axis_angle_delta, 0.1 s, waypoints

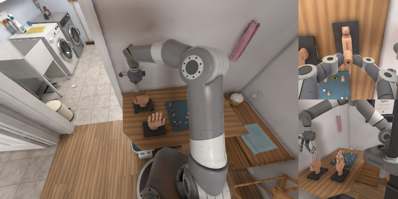R 493 455 274, 4 1 -100, 91 41 4, 12, tips 0 -19 175, 30 95 176, 0 16 177, -30 95 176. Base. Head 20 54. Camera 9 182 879, 55 20 -81, 34 -94 0

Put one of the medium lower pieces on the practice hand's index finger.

position: 0.0 0.0 -2.1; rotation: 0.72 -0.53 0.46 0.1; gripper: 0.0; thumb: 0.0 0.8 -0.3; index: 0.0 0.1 0.0; middle: 0.0 -1.3 -0.5; ring: 0.0 0.0 0.0
base: 0.0 0.0 0.0
head: -0.3 0.0
